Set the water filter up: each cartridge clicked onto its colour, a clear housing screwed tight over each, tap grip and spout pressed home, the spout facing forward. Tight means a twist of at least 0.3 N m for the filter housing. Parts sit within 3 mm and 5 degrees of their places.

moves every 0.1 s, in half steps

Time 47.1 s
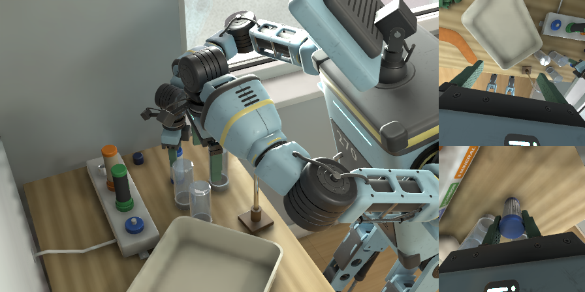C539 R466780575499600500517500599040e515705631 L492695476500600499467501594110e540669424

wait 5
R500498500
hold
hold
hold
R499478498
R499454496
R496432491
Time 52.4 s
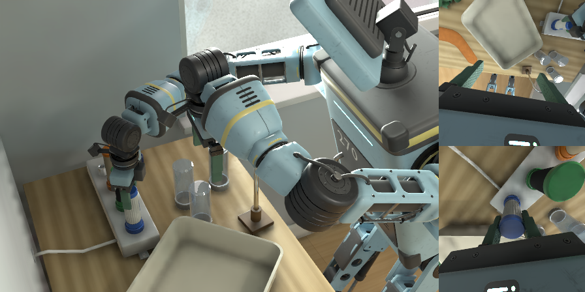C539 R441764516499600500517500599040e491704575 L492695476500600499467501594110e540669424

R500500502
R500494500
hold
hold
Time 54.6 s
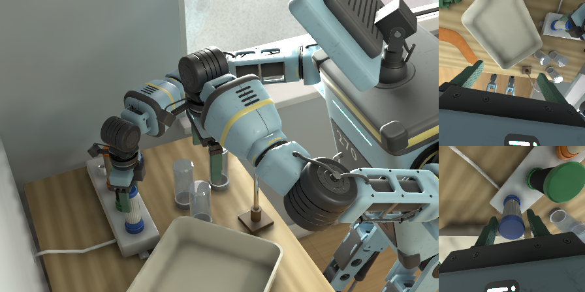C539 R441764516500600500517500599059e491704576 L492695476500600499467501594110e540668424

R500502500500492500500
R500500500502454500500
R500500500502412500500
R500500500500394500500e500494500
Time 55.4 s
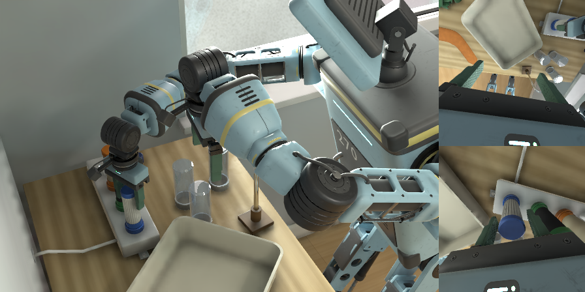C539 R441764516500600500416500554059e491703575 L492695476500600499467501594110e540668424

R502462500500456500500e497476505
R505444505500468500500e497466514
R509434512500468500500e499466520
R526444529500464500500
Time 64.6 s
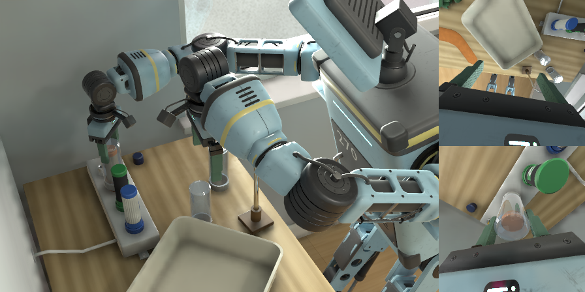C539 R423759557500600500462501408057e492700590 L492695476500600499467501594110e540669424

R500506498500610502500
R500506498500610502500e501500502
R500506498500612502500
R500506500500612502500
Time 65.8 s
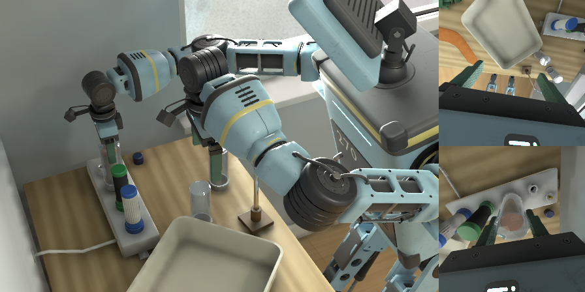C539 R423759557500600500475500597057e492700590 L492695476500600499467501594110e540669424

R502504499500612500500
R502504499500612500500e501498502
R502504499500612500500
R502504499500610500500
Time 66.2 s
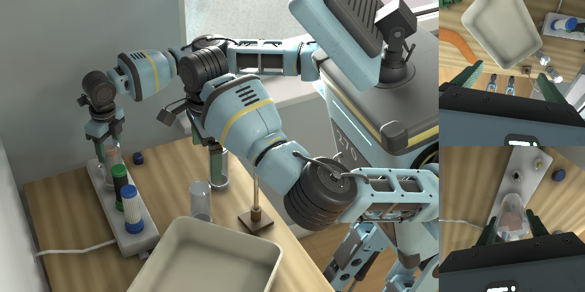C539 R423759557500600500556500583057e492701590 L492695476500600499467501594110e540668424

R502504499500610500500
R502504499500610500500e501500504
R502502499500612500500
R502502499500612500500
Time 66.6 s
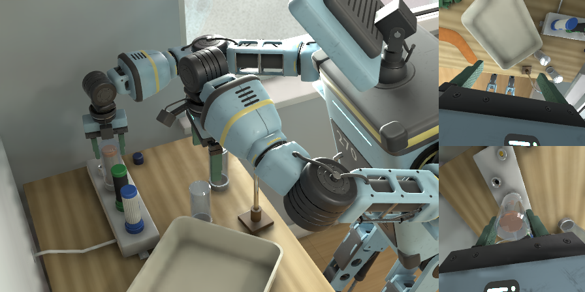C539 R423759557500600500599500515057e492701590 L492695476500600499467501594110e540669424

R502502499500612500500
R502502499500612500500e500500500
R500502498500604500500
R500502498500572500500
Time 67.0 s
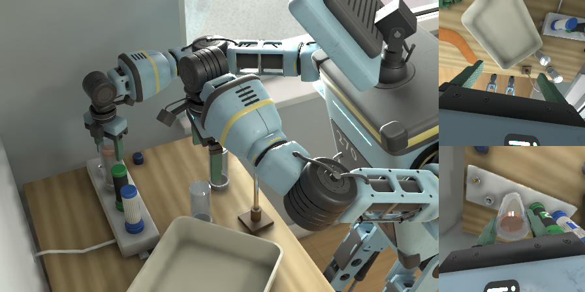C539 R423759557500600500578500438057e492701590 L492695476500600499467501594110e540668424

R500502498500536500515
R500502498500514500500
hold
hold
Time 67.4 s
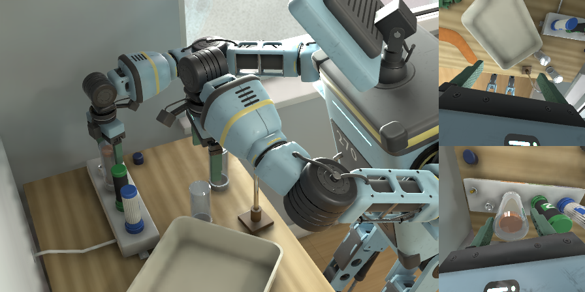C539 R423760557500600500567500425072e492702590 L492695476500600499467501594110e540669424

hold
hold
R500500500500454500500
R500500500500408500500e500494502
R500500500500392500500
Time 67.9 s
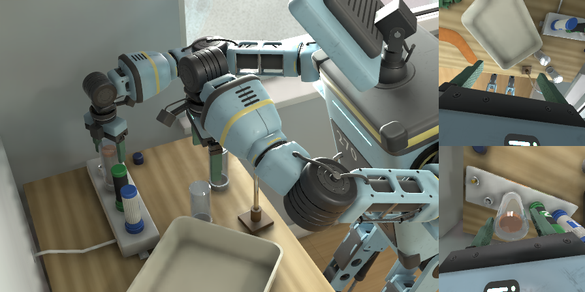C539 R423760557500600500588500452072e492701590 L492695476500600499467501594110e540669424

R500498500500390500500
R500500500500388500500
R500502500500390500500
R500502500500390500500e500494500
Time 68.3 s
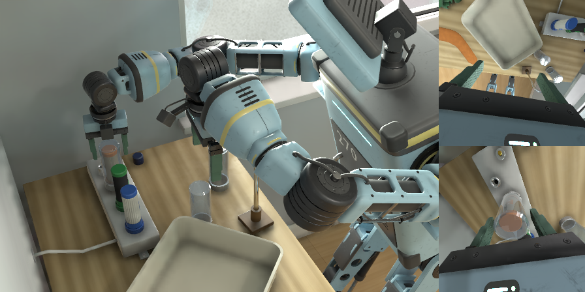C539 R423760557500600500594500533072e492702591 L492695476500600499467501594110e540669424

R500500500500392500500
R500498500500390500500
R502502500502390500500
R500502500502390500500
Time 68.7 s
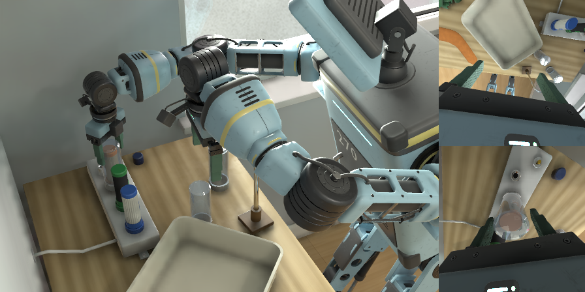C539 R423760557500600500539500592072e493701591 L492695476500600499467501594110e540669424

R500500500500390500500e499494498
R500500498500390500500
R500498500500390500500
R500502500502390499500
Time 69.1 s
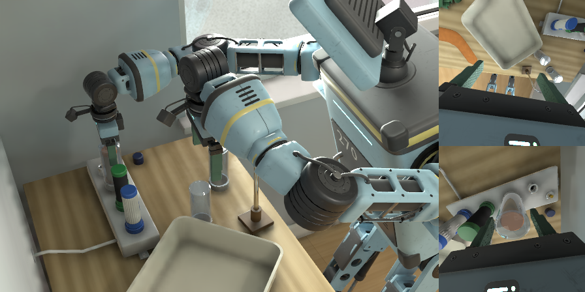C539 R423759557500600500458500591072e493701591 L492695476500600499467501594110e540668424

R498500500502390500500
R500500500500390500500e500494502
R500500500500390500500
R500500500500392500500
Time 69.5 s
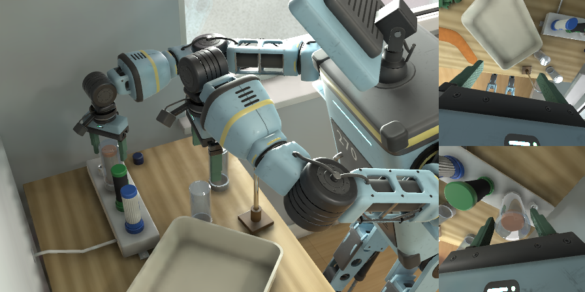C539 R423760557500600500405500530072e492700590 L492695476500600499467501594110e540669424

R500500500500390500500
R500500500500390500500
R500500500500390500500e500494502
R500502500500390500500
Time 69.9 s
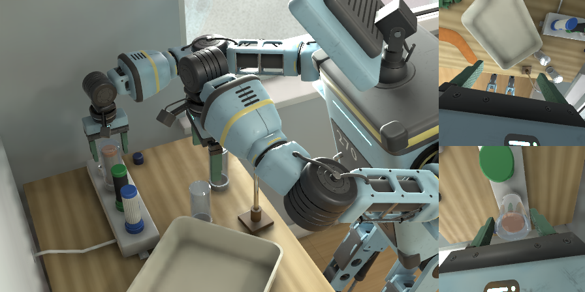C539 R423760557500600500414500450072e492700590 L492695476500600499467501594110e540669424

R500500502500390500500
R500498500500390502500
R500500500500390502500
R500500500502390500500e500494498
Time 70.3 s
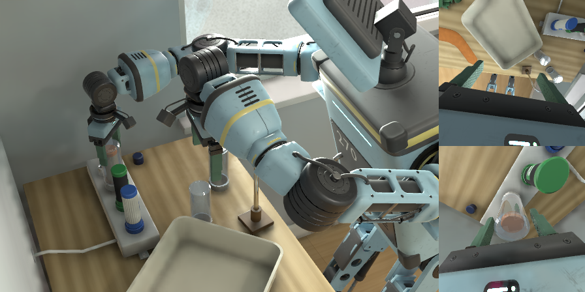C539 R423760557500600500480500402072e492701591 L492695476500600499467501594110e540669424

R500500500502396500500
R500500498500426500500
R500502500500464500481
R500500500500486500500
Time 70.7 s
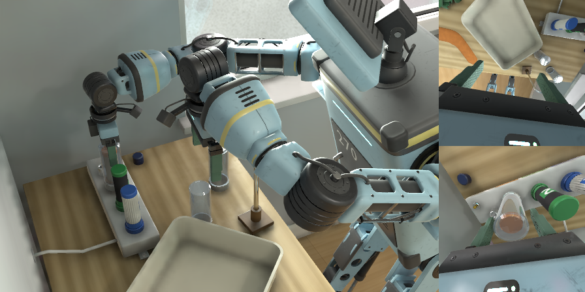C539 R423760557500600500534500406072e492700591 L492695476500600499467501594110e540669424

hold
R500500500
hold
hold
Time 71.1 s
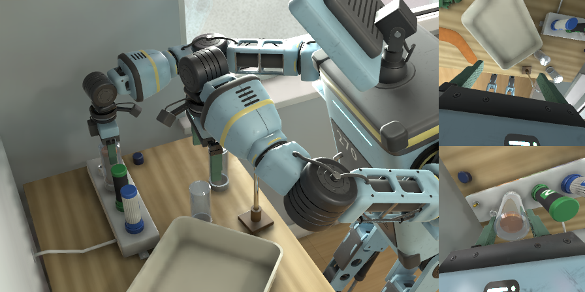C539 R423760557500600500535500406057e492700591 L492695476500600499467501594110e540669424

hold
hold
R500500498500500500494
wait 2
R500500498500546500500
R500502498498592500500
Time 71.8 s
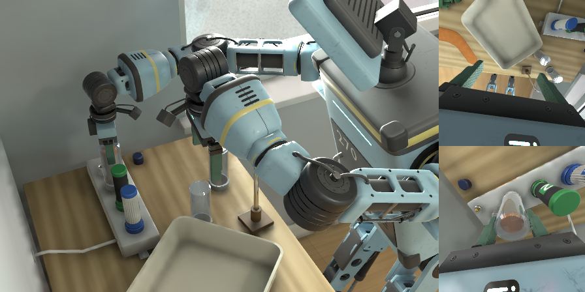C539 R423760557500600500513500401057e492700590 L492695476500600499467501594110e540669424

R500502498498610500500e500496502
R500502498498610500500
R500502498498608500500
R500502498498610500500
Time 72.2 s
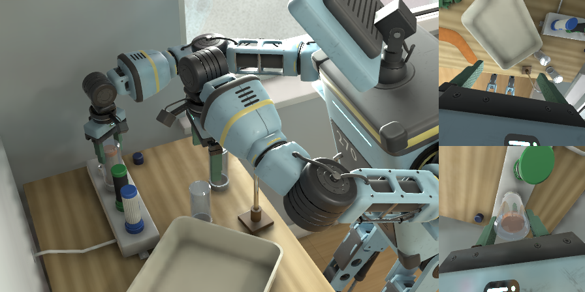C539 R423760557500600501435501424057e492700590 L492695476500600499467501594110e540669424

R500502498498610500500
R500502498498610501500e501498502
R500502498498610501500
R500502498498610501500
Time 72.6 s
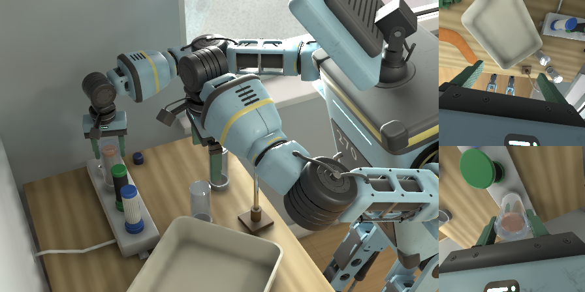C539 R423760557500600500400500497057e492700590 L492695476500600499467501594110e540668424

R500502500500610502500
R500502500500610502500e501500506
R500502500500610502500
R500502500500610502500
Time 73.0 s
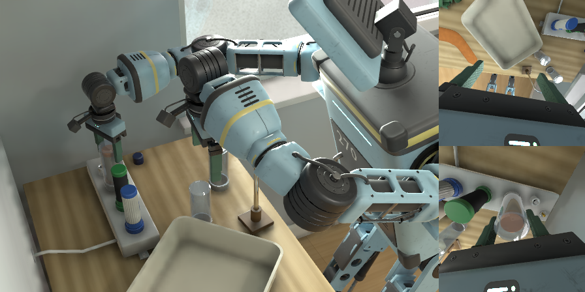C539 R423760557501600500431500572057e492701589 L492695476500600499467501594110e540669424

R500502500500612502500
R502502500500610502500e501498506
R502502500500610502500
R502502500500610502500
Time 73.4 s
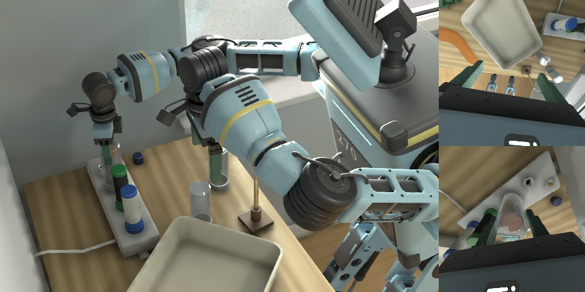C539 R423760557500600500507500600057e492701590 L492695476500600499467501594110e540668424

R502502500500610502500
R502500500500610500500e501498504
R502500499500610500500
R502500499500608500500
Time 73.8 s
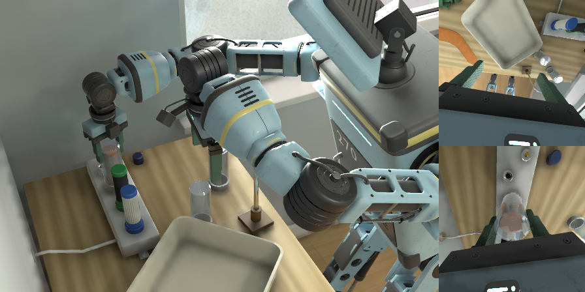C539 R423760557500600500579500562057e492701590 L492695476500600499467501594110e540669424

R502500499500608500500
R502500499500610500500e501498502
R502500499500610500500
R502500499500610500500
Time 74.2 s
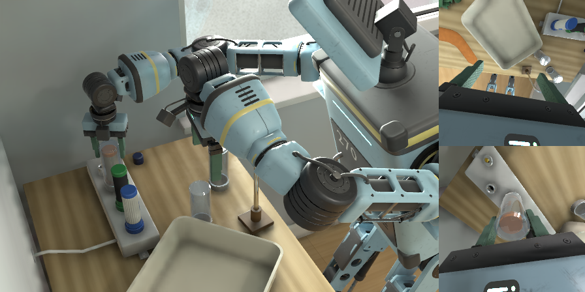C539 R423760557500600500599500484057e492701590 L492695476500600499467501594110e540668424

R502500499500610500500
R502500499500604500500
R502500499500572500500e500496500
R502500499500536500515
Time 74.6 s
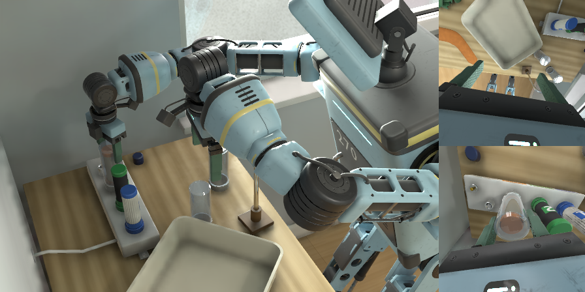C539 R423760557500600500569500428058e493702590 L492695476500600499467501594110e540668424

R500500498500514500500
R500500500
hold
hold
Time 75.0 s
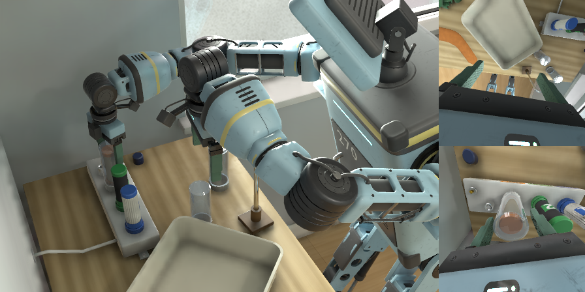C539 R423760557500600500567500426072e493702590 L492695476500600499467501594110e540668424

hold
R500500500500454500500
R500500500500408500500
R500500500500392500500
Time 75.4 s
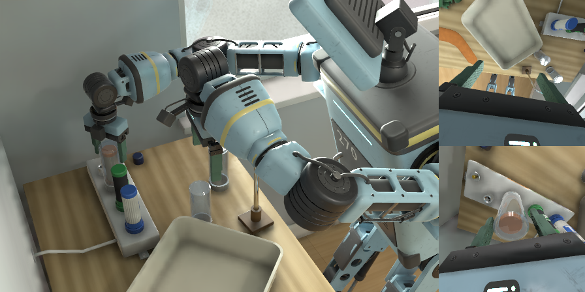C539 R423760557500600500592500462072e493702590 L492695476500600499467501594110e540668424

R500500500500390500500e498496500
R500500500500390500500
R500500500500390500500
R500500500500390500500
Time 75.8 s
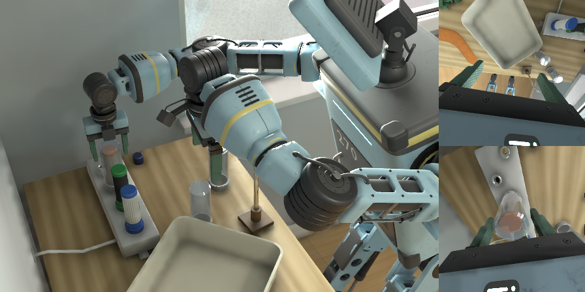C539 R423760557500600500590500543072e493702590 L492695476500600499467501594110e540668424

R500500500500390500500e498494500
R500500500502390500500
R500500500502390500500
R500502500500390500500
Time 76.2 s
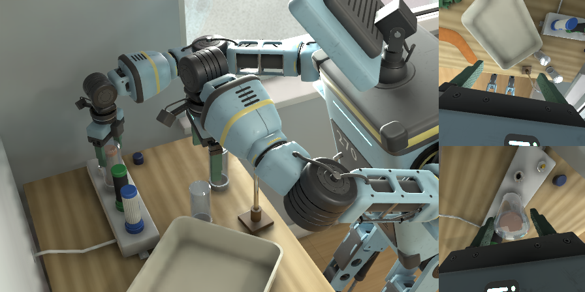C539 R423760557500600500529500596072e492701590 L492695476500600499467501594110e540669424

R500502500500392500500
R500500500500392500500e500494500
R500498500500390500500
R500498500500388500500
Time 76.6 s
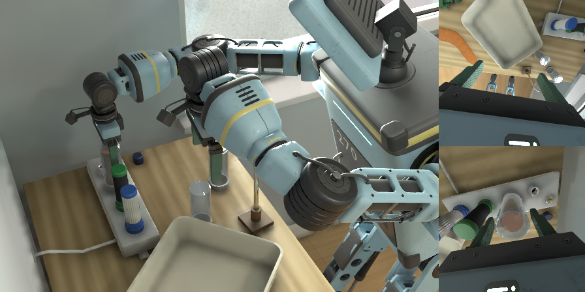C539 R423760557500600500449500586072e492701591 L492695476500600499467501594110e540668424

R500502500500390500500
R500502500502392500500
R500500500502390500500e500494500
R500500498500390500500
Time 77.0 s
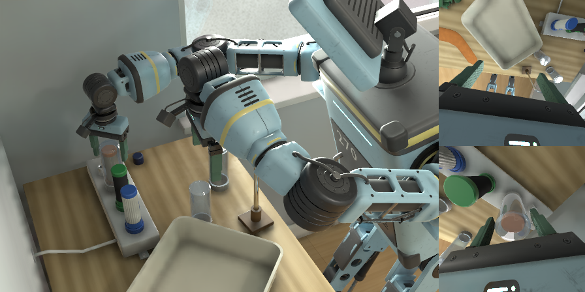C539 R423760557500600500402500520072e492701590 L492695476500600499467501594110e540669424

R500498500500390500500
R500500502500390500500
R500500502500390500500e500496500
R500502500500390500500
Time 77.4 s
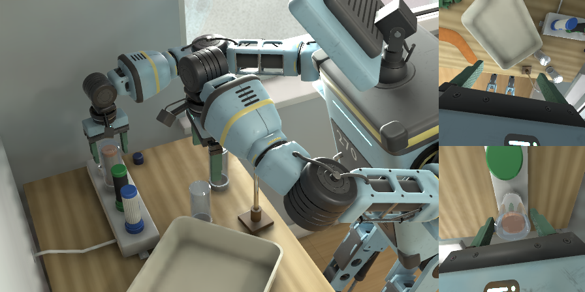C539 R423760557500600500420500440072e492701590 L492695476500600499467501594110e540668424

R500500498500390500500
R500500500502392500500
R500500500500392502500e499494504
R500500500500390500500
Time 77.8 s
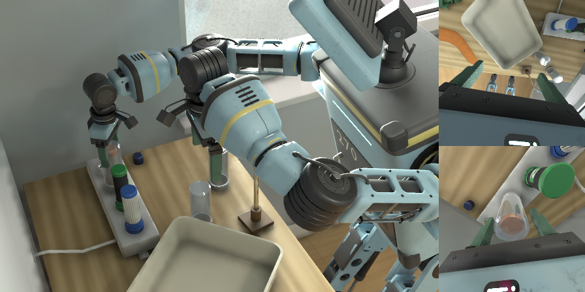C539 R423761557500600500490500401072e492700590 L492695476500600499467501594110e540668424

R500498502500396500500
R500500498500428500500
R500500500500462500483
R500500500500486500500
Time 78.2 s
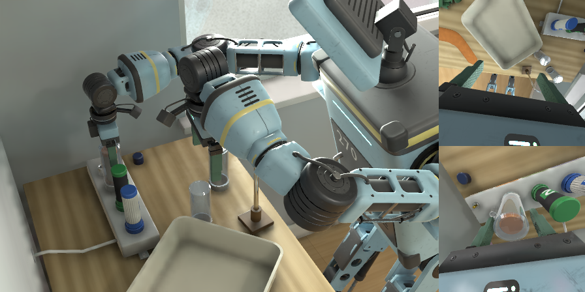C539 R423760557500600500535500406064e492700590 L492695476500600499467501594110e540668424

hold
hold
R500500498500500500500
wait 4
R500502498500544500500
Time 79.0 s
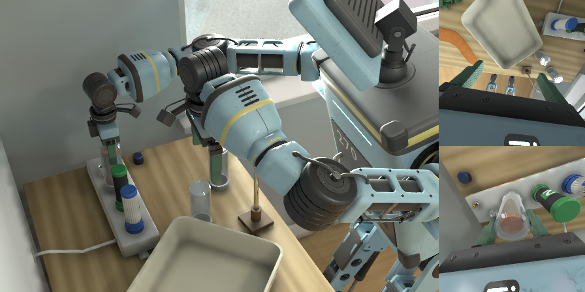C539 R423760557500600500531500405057e492700590 L492695476500600499467501594110e540668424

R500502498500590500500
R500502498500606500500e500498502
R500502498500608500500
R500502498500608500500
